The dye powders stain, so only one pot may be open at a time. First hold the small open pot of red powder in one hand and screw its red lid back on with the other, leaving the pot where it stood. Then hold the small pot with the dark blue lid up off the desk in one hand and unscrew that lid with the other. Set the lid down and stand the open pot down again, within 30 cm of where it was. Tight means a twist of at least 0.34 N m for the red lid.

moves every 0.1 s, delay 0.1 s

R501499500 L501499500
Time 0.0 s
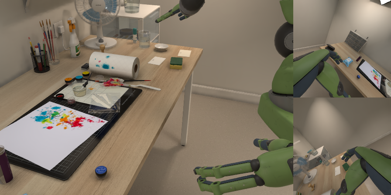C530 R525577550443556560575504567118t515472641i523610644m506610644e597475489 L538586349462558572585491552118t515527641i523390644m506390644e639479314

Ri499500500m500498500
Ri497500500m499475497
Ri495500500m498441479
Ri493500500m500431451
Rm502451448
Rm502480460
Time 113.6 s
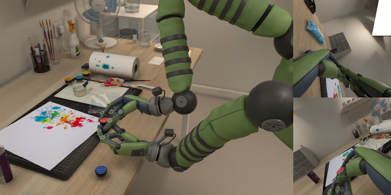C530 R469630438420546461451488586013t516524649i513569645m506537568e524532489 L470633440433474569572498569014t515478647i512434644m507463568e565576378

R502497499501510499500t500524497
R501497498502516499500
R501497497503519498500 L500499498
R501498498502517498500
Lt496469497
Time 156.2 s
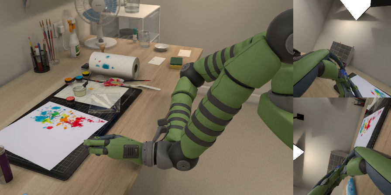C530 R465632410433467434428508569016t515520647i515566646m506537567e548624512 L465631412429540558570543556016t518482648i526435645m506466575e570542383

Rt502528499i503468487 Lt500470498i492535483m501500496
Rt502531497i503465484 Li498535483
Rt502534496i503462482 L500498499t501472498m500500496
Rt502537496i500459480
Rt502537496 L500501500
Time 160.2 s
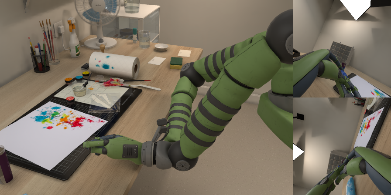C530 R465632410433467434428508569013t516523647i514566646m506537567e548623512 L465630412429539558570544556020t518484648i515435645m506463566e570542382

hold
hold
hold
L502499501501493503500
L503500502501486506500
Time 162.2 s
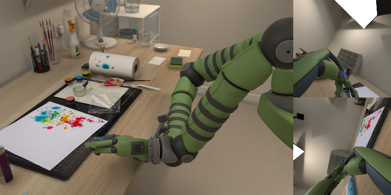C530 R465632410433467433428508569013t516524647i514566646m506537566e548623512 L464630412413530540550548572021t517485647i515434645m507463566e571548390

Lt499488501i502520493
Lt499491501i502518494
L501499500500499500500
hold
hold
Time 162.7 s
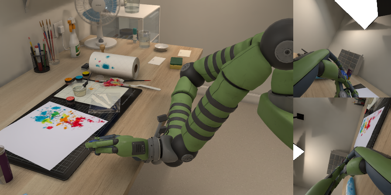C530 R465632410433467433428508569013t516524647i514566646m506537566e548623512 L464630412413530538548549573019t517483648i516435645m507463566e572549391

hold
hold
hold
Rt502535496i506459481 L501498498501505496500
Rt501532497i505461483 L500497497502509492500
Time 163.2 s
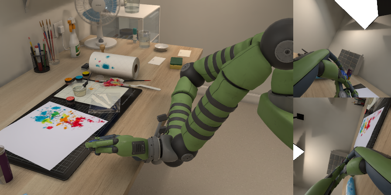C530 R465632410433467434428508569013t516524647i514566646m506537566e548624512 L464630412413530538548548573019t517483648i516435645m507463566e572549391

Rt501529497i505463484 L500496496505510488500t499489500i501520493
Rt500527497i506465485 L500496496507507487500t498495499i500513495
Rt501526498i500465485 L501497496509503486500t498496500i500512496
Rt503524499i493467486m501499500 L499499497510501487500t500492500i501514495
Rt501516500i502475490m501499502 L500498498508499490500t501488501i502517495
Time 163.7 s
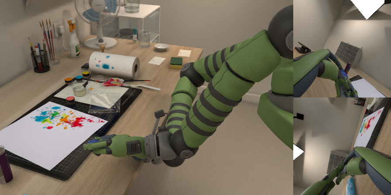C530 R465632409433467434428508569014t515523647i513566646m506537566e548624512 L464630412423540550563533571023t516487647i515435645m507463566e572540385

Rt499500500i502492495m501496506 L501498498505499493500t500486501i502518494
Rt499488499i499504497m500498508 Lt499488501i501516495
Rt499488499i501506498m500497512 Lt499487500i501518493
Rt498489499i500506499 L501498499500500500500t499490500i501517494
Rt498494499 Lt499496500i501511497
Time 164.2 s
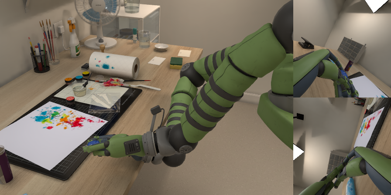C530 R465632410433467434428508569025t516512647i515570644m506534575e548623512 L464630411426543551564524573021t517486647i515435645m507463566e572536381

Ri500501500 L502498500500502502500t499493501i501513496
Ri500499500m500500503 L502498499501503503500t499490501i502515495
Rt499501500 L503499498502505504500t499494500i501510496
Rt499502500 L503499497503506505500
Rm500500503 L504499498502506505500
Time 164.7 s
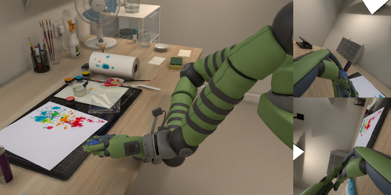C530 R465632410433467434428508569029t516509646i515571643m506534578e548624512 L465629411427541555566525571023t517487647i515435644m507464566e571537380

L503499498502505505500i501510497
hold
L502499499
hold
hold
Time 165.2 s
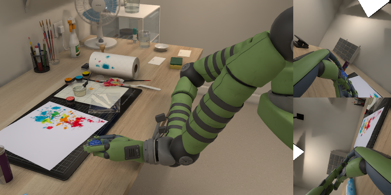C530 R465632410433467434428508569028t516510646i515571643m506534579e548624512 L465629411428536559569527567024t517488647i514435644m507463566e570539377

hold
Rt498500500
hold
hold
Rt498501500
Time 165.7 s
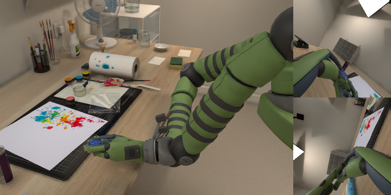C530 R465632410433467434428508569028t516510646i515571643m506534579e548624512 L465629411428536559569527567024t517488647i514435644m507463566e570539377

Rt499501500
hold
Rt499505500i500496500 Lt499488501i502515496
R502498499 Lt499487501i502516495
Rt499505500i500496500 L501499500500500501500t499487501
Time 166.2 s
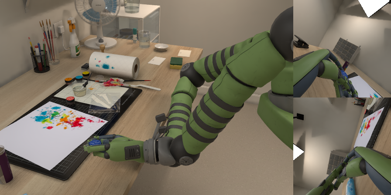C530 R465632410433467434428508569025t516511646i515569643m506534579e548624512 L465629411428536559569527567023t517487647i515435644m507463566e570539377

Rt499498500i500496500 Li502517495
Ri500496501
Ri500496500
Rt499507501i500495499 Lt499484501i501520493
Rt500522501i502484493m501500498 Lt500480500i502523491
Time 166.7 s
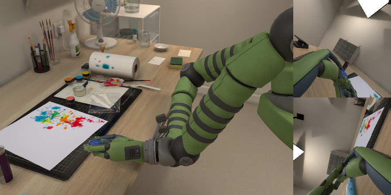C530 R465632410433467434428508569023t516511646i515564644m506534579e548624512 L465629411428535559569527567022t517486647i515435645m507463566e570539377

Rt501535500i503473488m501500496 Lt499479500i502525490
R501499499t500536498i503470486 Lt499487500i502519493
R501499499500500499500t500535497i503467485m500500496 Lt499491500i502517494
Rm500500496
Rt500532497i503468485 Lt499486501i503521493
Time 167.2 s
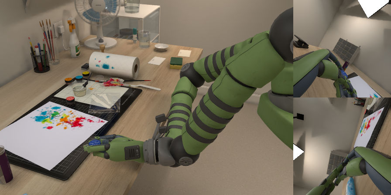C530 R465632409432467434428508569014t516521648i520564644m506535577e548624512 L465629411427535559568527568021t517485647i515435645m507463566e570539377

Rt502530498i494467484m501500496 Lt499487501i502519494
Rt503534497i496466484 Lt500483501i502522492
R500500501t502536496i506465484m501500496 Lt500480500i502526490
Lt499477499i502529488
Lt500473499i503532486
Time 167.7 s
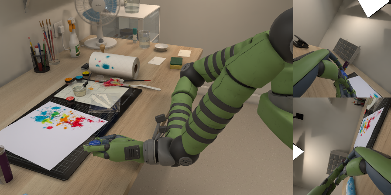C530 R466632409433467434428509569014t515521648i513564644m507536575e548624512 L465630411428535559568527568019t517483648i515435645m507463566e569540377

Lt500470498i504535484
hold
Li502534484
Rm500500496 Li499534484
hold
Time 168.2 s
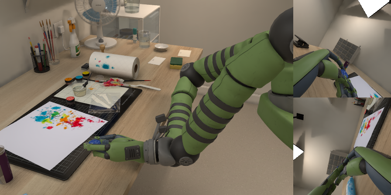C530 R466632409432467434428508569014t515521647i515565644m506536575e548624512 L465630411427536559568527568018t518482648i520435645m507463566e570539378

hold
hold
Ri504464483m501500496
hold
Lt500473498i505533485
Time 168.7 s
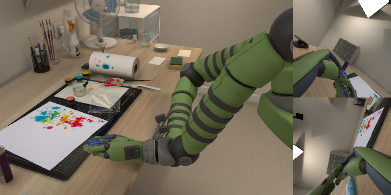C530 R466632409432468434428509569014t515522647i519565645m506537572e548624512 L465629411427535559568527568017t518481648i514434645m507463566e570539377

Lt500475498i505532486
Lt500473498i504534485
Lt500476499i501531487
Lt500472499i498534485
Lt501472498i498535483
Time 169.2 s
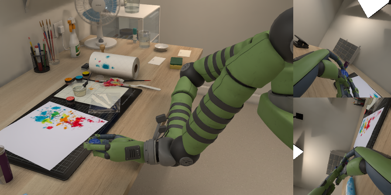C530 R465632409432468434428509569014t514522647i523565645m507537572e548623512 L465629411427535559568527568018t517482648i521434645m507463566e570539377

Lt501478499i501531487
Lt501483499i506527489
R501498500500500501500 Lt500479499i506531488
Lt499474498i505536483
Lt499479499i504533486
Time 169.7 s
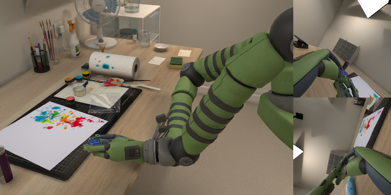C530 R465632409433468434428509569013t514523647i522565645m506537572e548623513 L465629411428535559569528567016t519480648i515434645m507463566e570539377

Lt498487499i500525490m500500499
Li496525490
Lt500482499i498530487m500501500
L501499499t501484500i502526490m500501500
Lt501488500i502522492
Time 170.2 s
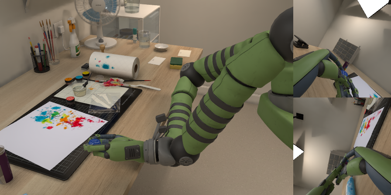C530 R465632409433467434428508569013t514523647i523565645m506537572e548623512 L465629411428535559569528567019t517483648i516434645m507463566e570539377

Lt500491500i501520493
Lt500488500i501522492
Lt500483500i502525490
Lt500478500i503528488
Lt500474499i503532486
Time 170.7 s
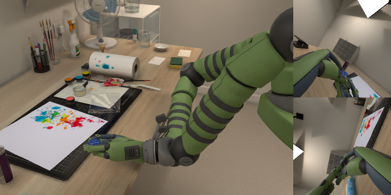C530 R466632409433467433428508569013t514523647i522565645m506537572e548623513 L465629411428535559569528567020t518484647i515434645m507463566e570539377

Lt500471499i503535484
Lt501471499
Li506534485
Lt500474498
hold
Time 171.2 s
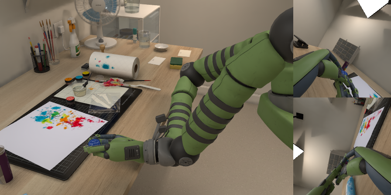C530 R466632409433467433428509569014t514523647i522565645m506537572e548623513 L465629411428535560569528567014t519478649i512434645m507463566e569539377

hold
Lt498475498
hold
hold
hold
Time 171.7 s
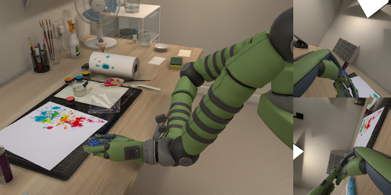C530 R466632409433467433428509569014t514523647i522565645m506537572e548623513 L465629411428535560569528567015t518479648i512434645m507463566e569539377

hold
Lt498475498
hold
hold
hold
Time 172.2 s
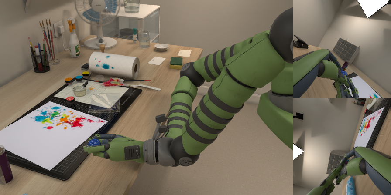C530 R466632409433467433428508569014t514523647i522565645m506537572e548623513 L465629411428535560569528567015t517479648i512434645m507463566e569539377

Lt497475498
hold
hold
hold
hold
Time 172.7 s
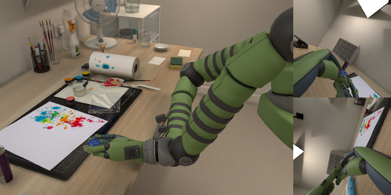C530 R466632409433467433428508569014t514523647i522565645m506537572e548623513 L465629411428535560569528567015t516479648i512434645m507463566e569539377

hold
hold
Lt497475498
hold
hold
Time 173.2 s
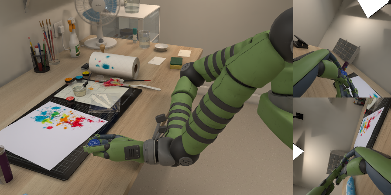C530 R466632409433467433428508569014t514523647i522565645m506537572e548623512 L465629411428535560569528567015t516479648i512434645m507463566e569539377

hold
hold
hold
hold
Lt496475498
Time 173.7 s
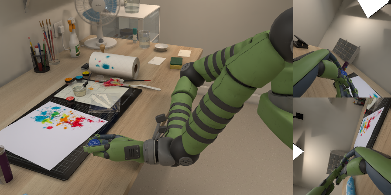C530 R465632409433467433428508569014t514523647i522565645m506537572e548623512 L465629411428535560569528567015t516479648i512434645m507463566e570539377

hold
hold
hold
hold
hold
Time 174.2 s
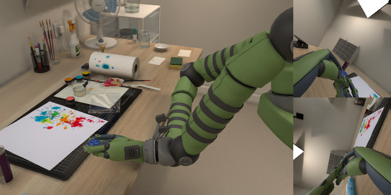C530 R466632409433467433428508569014t514523647i522565645m506537572e548623512 L465629411428535559569528567015t514479648i512434645m506463566e570539377

hold
hold
L502499500500494499500
L502499501500488498500
L502499502500484498500
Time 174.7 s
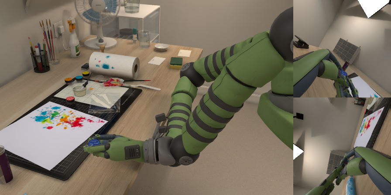C530 R465632409433467433428508569014t514523647i522565645m506537572e548623512 L465629411426535557567527569015t514479648i512434645m506463566e570539378

L502499502500483498500e506502522
L502499501500487499500
L501499500
hold
Lt500476498
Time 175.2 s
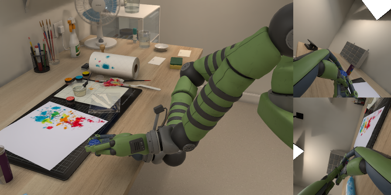C530 R466632409433467433427508568014t514523647i522565645m506537572e548623513 L465629411418537544555526580015t513479648i513434645m506463566e572539384

hold
hold
hold
hold
Lt501475498
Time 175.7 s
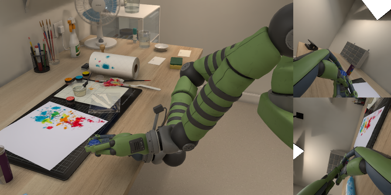C530 R466632409433467433427508568014t514522647i522565645m506538572e548623512 L465629412418537544554526580016t513479648i513434645m506463566e572539385

hold
hold
hold
hold
hold
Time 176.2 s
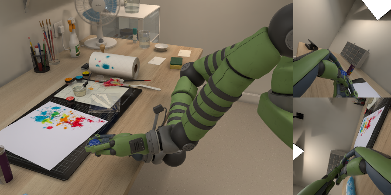C530 R466632409433467433428508568014t514523647i522565645m506538572e548623512 L465629412418537543554526580016t514480648i513435645m506463566e572539385

hold
hold
L502499498
L502499498501499500500
L502499499501495499500
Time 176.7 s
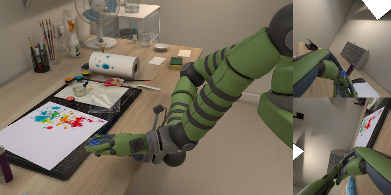C530 R466632409433467433428508568014t514522647i523565645m506538572e548623512 L465629412418537543554526580016t514480648i513435645m506463566e572539385

L501498501501490499500
L501498502500486499500
L501498502500486499500
L501499501500489499500
R501499500
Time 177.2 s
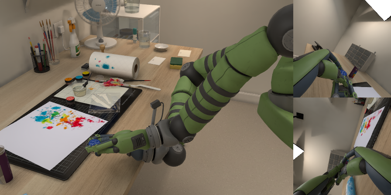C530 R466632409433467433427508568014t514522647i522565645m506538572e548623512 L464629412413538532543525587016t514480648i513434645m506463566e573541388

Lt502474498i505533485
hold
hold
hold
hold
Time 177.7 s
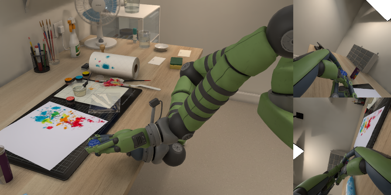C530 R465632409433467433427508568014t514522647i522565645m506537571e548623513 L464629412412538529540525588017t514480648i512434645m506463566e573541389

hold
hold
Rt503532497i497465484m500500497 L501498499500506501500t501477499i506532487
Rt502528498i496468486 L501499499500512501500t501481499i506528489
Rt502525499i497470488 L501499499500516502500t501484499i506526490
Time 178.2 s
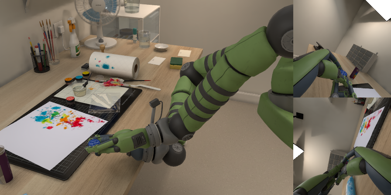C530 R466632409433467433427508568014t515522647i519566645m506538571e548623513 L464629412413538532543525587017t514480648i512434646m506463566e573541389

Rt501523499i501471489 L501499500500514502500t500489500i503519494
Rt500521499i502473489m501500497 L501498500500509501500t499495500i499507498
Ri502474490 Lt499499500i497499500m499500500
Rt499520499 Lt499500500i498498500m500499500
Rt498519499i503475490m500499497 Lt499501500m500499500
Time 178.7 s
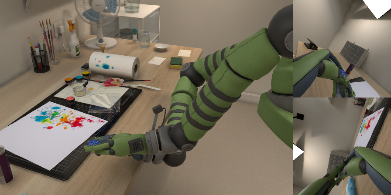C530 R466632409433467434428508569015t515521647i514566645m507538570e548623512 L464630413419537545555525579020t515482648i513431646m506463566e572540385

Lt500502500i500499499m501500500
Rt497519499i503475491 Lt500506500i501495499m500501502
Lt500512499i502492498m500502504
Li502494498m500503509
Lt500505499i502499499m501503510
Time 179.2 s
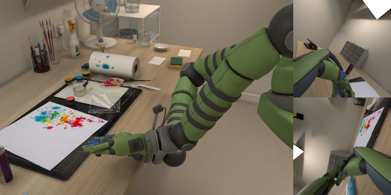C530 R465632409433467434428508569015t513521647i515565645m506537570e548623512 L464629413419537545555525579032t515491647i514425644m506464569e572540385

Rt497518499i503476491 L502499499500501500500t500499499i501502500
L502498497501505500500i501503500m500500503
L502497494502510499500i500502500m500500503
L501496492503514497500m500500503
L501497491503515496500
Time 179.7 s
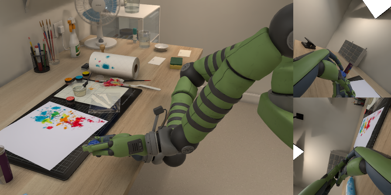C530 R466632409433467434428508569016t512520647i516565645m506538570e548623512 L465629412422537550560524576032t516493646i515426644m506465577e571539383

Rt498519499 L501497494502511497500
Rt497519499 Lm500501502
hold
hold
hold
